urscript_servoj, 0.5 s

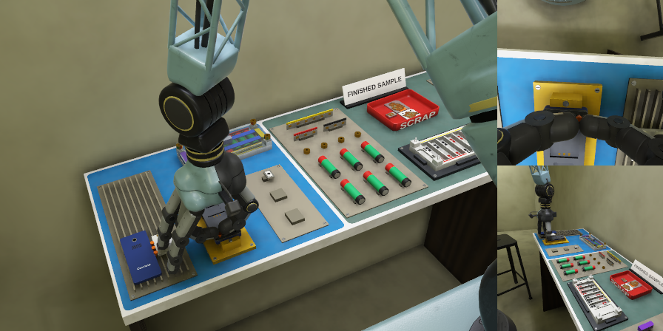R joints -8 40 8 124 -18 17 -58, 568 133 40, 1 -1 -100, 0 100 -1, 0, tips 0 -13 158, 30 95 176, 0 9 160, -30 96 176. Torso joints 549. Base. Camera -24 287 670, 73 -28 -62, -40 -91 -7
servoj([-0.1432, 0.6902, 0.1367, 2.1616, -0.3196, 0.3049, -1.0186])
rq_move(255)
set_thumb([0.000, -0.013, 0.158])
set_index([0.030, 0.095, 0.176])
set_middle([0.000, 0.009, 0.160])
set_ring([-0.030, 0.096, 0.176])
set_torso([0.549])
set_base([0.000, 0.000, 0.0000])

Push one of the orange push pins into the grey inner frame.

servoj([-0.1476, 0.7038, 0.1311, 2.1589, -0.3228, 0.2933, -1.0158])
set_thumb([0.000, -0.001, 0.150])
set_index([0.030, 0.094, 0.176])
set_middle([0.000, -0.012, 0.146])
set_ring([-0.030, 0.095, 0.176])
